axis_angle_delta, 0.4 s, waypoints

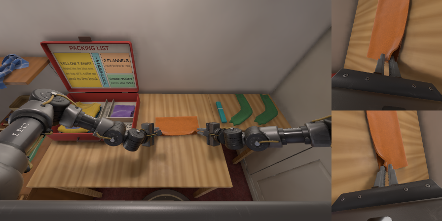R 491 -192 33, 56 46 -69, 77 3 64, 10. L 492 50 32, 59 -42 -69, -77 -3 -64, 13. Base. Head 0 52. Camera 126 0 686, 62 0 -79, 0 -100 0

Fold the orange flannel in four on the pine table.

right position: -0.2 0.0 0.0; rotation: -0.27 0.92 -0.29 0.7; gripper: 1.7
left position: -0.3 0.0 0.0; rotation: 0.44 -0.76 0.48 0.2; gripper: 1.8
base: 0.0 0.0 -0.1
